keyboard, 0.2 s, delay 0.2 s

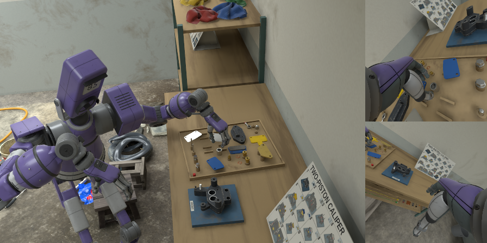R -298 925 1004, 1 100 0, 99 -1 -14, 96, tips 15 -12 123, 21 106 124, 4 106 125, -13 107 122. L 78 1121 1500, 3 100 -2, -80 4 60, 39, tips 15 -20 124, 24 -74 125, 6 -74 126, -10 -40 66. Base. Camera 2014, -4 55 83, 100 7 0

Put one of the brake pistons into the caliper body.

L> f1 w1
